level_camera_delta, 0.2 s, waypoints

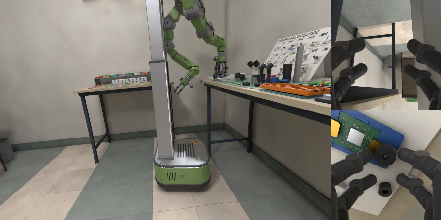R 494 75 1411, 0 100 0, -52 0 85, 29, tips 18 -23 147, 18 23 147, -18 21 146, -18 -21 146. L 89 210 1411, -66 74 14, -20 0 -98, 49, tips 18 33 147, 18 -33 146, -18 -33 146, -18 33 146. Base. Camera 943, -2 26 97, 100 8 0

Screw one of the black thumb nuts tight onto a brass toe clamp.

R495500506500445500501t500500500i500500500m500500500r500498500 L499500500500500500499t500500500i500499500m500499500r500499500 B500500500
